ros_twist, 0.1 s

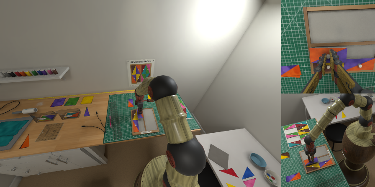R 602 2 65, -1 0 -100, -99 16 1, 10. Base. Camera 58 167 863, 69 -22 -69, -30 -95 0

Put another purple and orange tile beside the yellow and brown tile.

twist: {linear: {x: -0.003, y: -0.006, z: -0.038}, angular: {x: -0.02, y: 0.00, z: 0.09}}
gripper: {position: 0.000}
cmd_vel: {linear: {x: 0.000, y: 0.000}, angular: {z: 0.00}}
